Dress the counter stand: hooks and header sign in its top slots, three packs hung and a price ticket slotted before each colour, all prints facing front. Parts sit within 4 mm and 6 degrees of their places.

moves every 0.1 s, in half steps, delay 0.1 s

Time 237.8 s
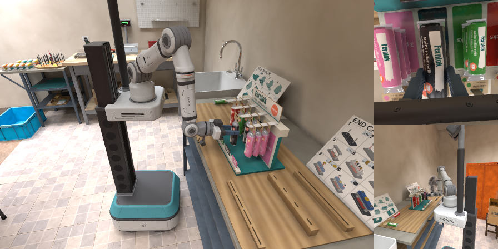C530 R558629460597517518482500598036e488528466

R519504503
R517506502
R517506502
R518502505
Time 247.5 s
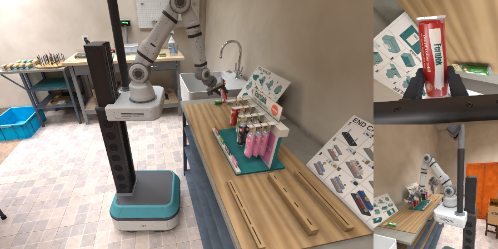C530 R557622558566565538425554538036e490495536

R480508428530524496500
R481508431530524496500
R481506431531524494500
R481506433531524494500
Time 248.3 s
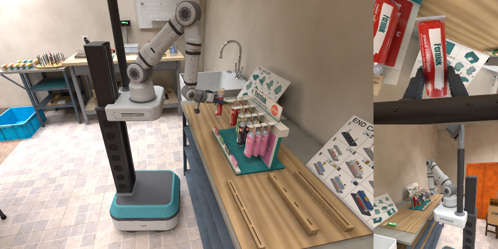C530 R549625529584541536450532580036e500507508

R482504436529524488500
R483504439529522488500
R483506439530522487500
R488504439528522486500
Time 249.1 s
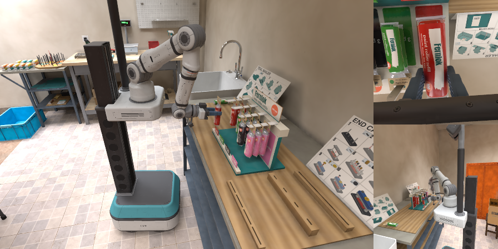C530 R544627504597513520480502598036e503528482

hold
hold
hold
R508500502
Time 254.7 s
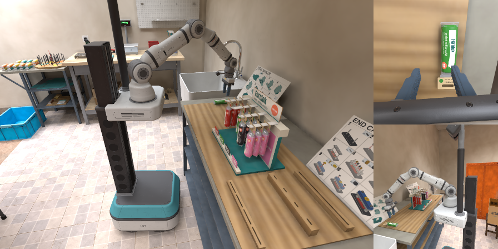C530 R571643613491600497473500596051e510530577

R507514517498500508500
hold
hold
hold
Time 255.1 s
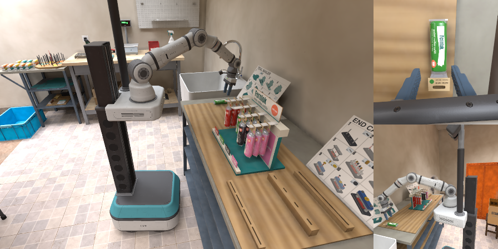C530 R573645618483598495473501596051e513540581

hold
R500500500
R496512500500504500500
R489534503500508500500
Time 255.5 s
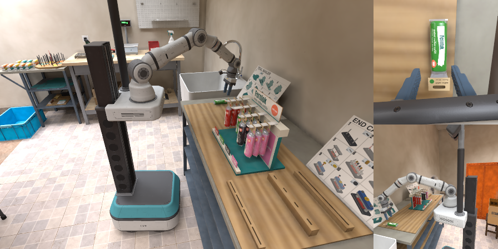C530 R573645618483598495473500596051e513540581

R484558505502510501500
R484572505502508501500
R484570500500506500496
R487560500
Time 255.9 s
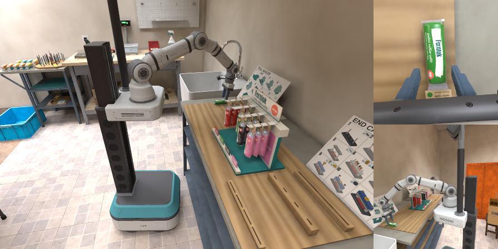C530 R569658618482598497479500598051e514544582

R491540500
R496520500500500500496
R500506500
R500500500500500500496
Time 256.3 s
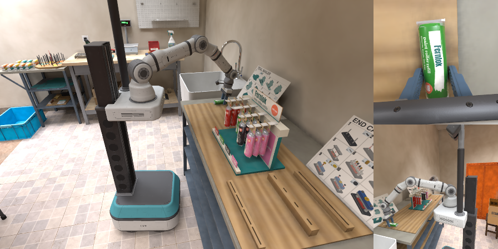C530 R568665618483598496480500598043e515549583

hold
R498498499500500500496
hold
R500500500501500498496
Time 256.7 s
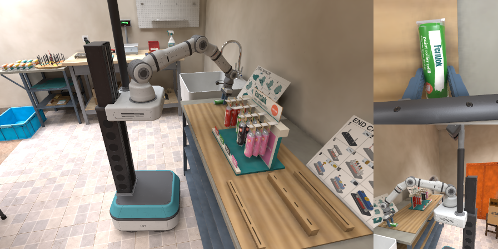C530 R568665618483598496480500598037e515549583

hold
R500500500500500500496
hold
hold
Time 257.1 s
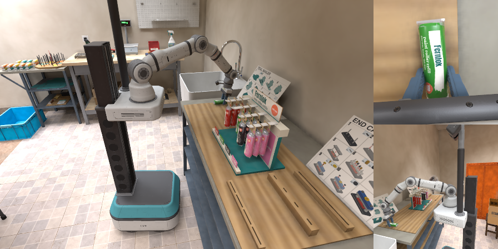C530 R568665618483598497480500598036e515549583

R500476500
R500448500
R497420496501498498506
R492408493500498496500
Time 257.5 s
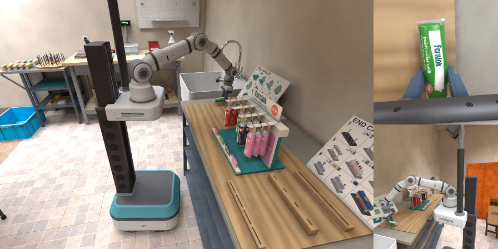C530 R568658618483599497480500598036e514546583

R490398493502496492500
R487394491502494488500
R483390486505492482500
R481390485504490480500
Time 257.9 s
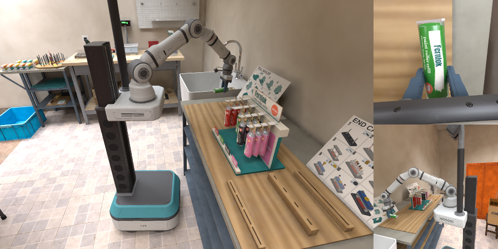C530 R566637616491600498477500597036e507528579

R481390485505490478500
R483390486507490479500
R484390487508490477500
R483390484509492475500
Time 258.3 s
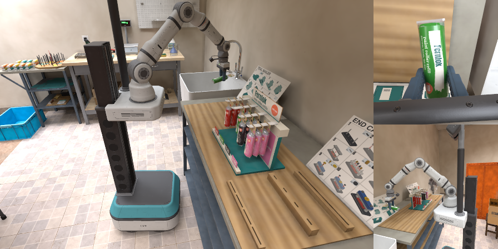C530 R562614614507600503470500595036e493506572

R482392479510492473500
R482396470508492473500
R484410446506494472500
R484430423505496473500
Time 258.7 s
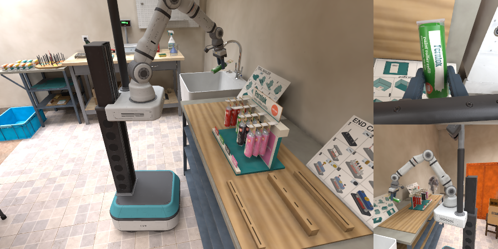C530 R558591608527596510464500593036e476491561

R486458404503498477500
R487480393500502479500
R489494390499506481500
R490496388498506483500
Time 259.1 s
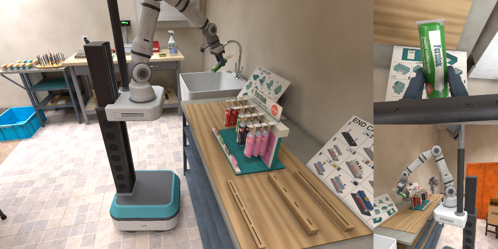C530 R555583588543590512464505593036e460481548

R489498385498506483500
R489498385498508483500
R489498385498510483500
R491496386498512483500
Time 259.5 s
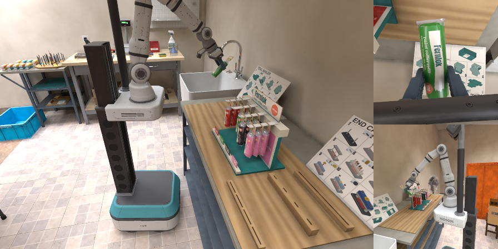C530 R553583564554584509470510595036e450478539

R491496386496512482500
R490496383496514482500
R490496383495514484500
R491496382497514485500
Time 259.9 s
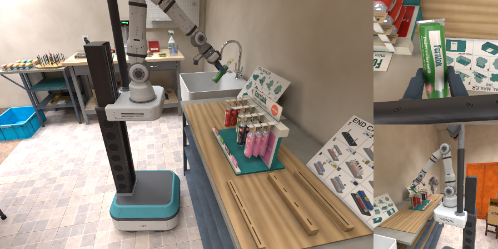C530 R550583540565576502480515597036e442477535

R489496381495516484500
R490494379495516484500
R488492378495516484500
R488494378494516486500
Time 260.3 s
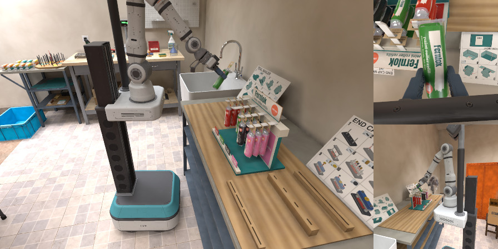C530 R548582516573568493491519598036e440477533

R490496379494516486500
R491502382492516485500
R492518389493510483500
R492540400496502482500
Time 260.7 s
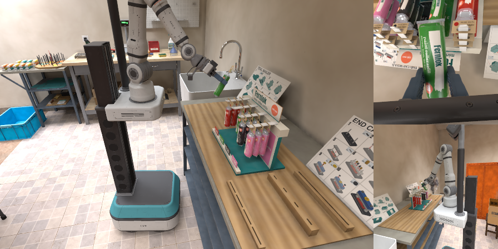C530 R545582491579558483504524597036e443477529

R498570428502490483500
R501592460508482481500
R502604488513478480500
R501604503519478478500
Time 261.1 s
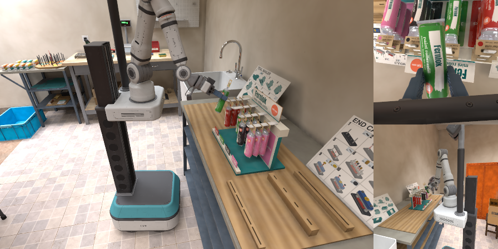C530 R544598478587548491498521598036e460483512

R502598508522480476500
R503592506523482474500
R509584505521484473500
R514574508520488472500
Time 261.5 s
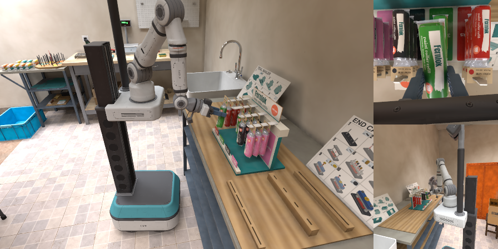C530 R545619480594531510487507599036e480504484

R527552510516492479500
R534532509508496489500
R526514507503498495500
hold
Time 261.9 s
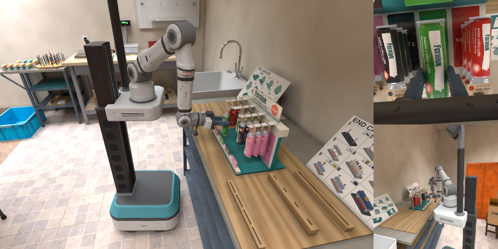C530 R551629481597517518482500598036e492524472

hold
hold
hold
hold
R508498502
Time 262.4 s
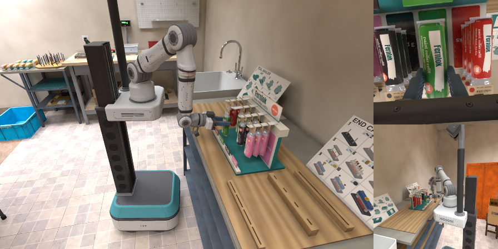C530 R551629481597517518482500598036e493526473

R519498503
R525500504
R525500504
R519502503
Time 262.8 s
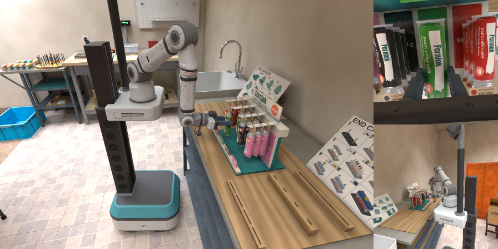C530 R554629482597517518482500598036e495525474

R516504504
R516506504
R519506503
R519504503
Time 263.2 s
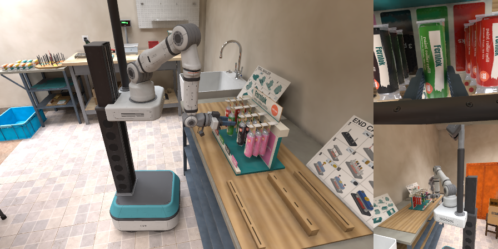C530 R558630483597517518482500598036e497526476

R520500504
R514500503
hold
R500502500
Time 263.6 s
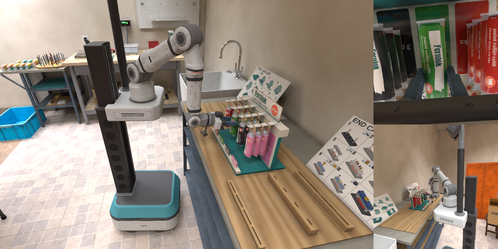C530 R562630483597517518482500598036e499527478

hold
hold
hold
R500498500500500500518
hold
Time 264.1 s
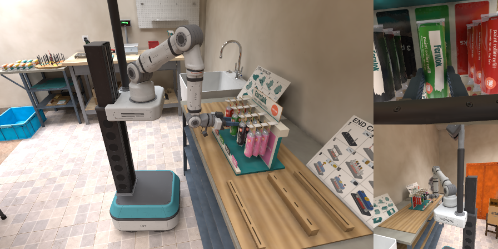C530 R562630483597517518482500598036e499527478

hold
hold
hold
hold
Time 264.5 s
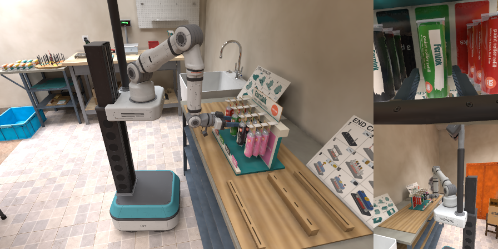C530 R562630483597517518482500598054e499527478

hold
hold
R480498496
R456498492500500500536
R430496487
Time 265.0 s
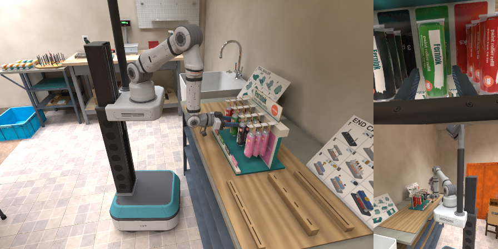C530 R560630483597517518482500598054e499527478

R414494483
R406496481
R407498482
R425498487
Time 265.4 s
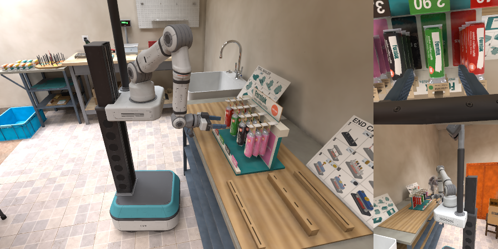C530 R541629480597517518482500598079e489526468

R448498490
R473500495
hold
hold
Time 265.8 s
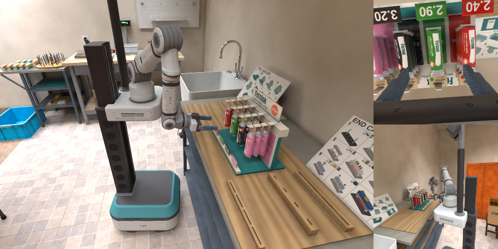C530 R532629478597517518482500598090e479526461

hold
hold
hold
hold
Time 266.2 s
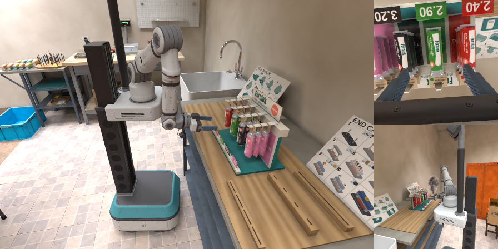C530 R532629478597517518482500598090e479526461

hold
hold
hold
hold
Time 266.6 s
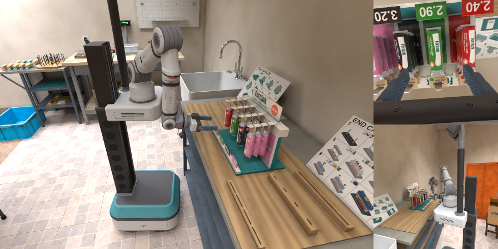C530 R532629478597517518482500598090e479526461

done
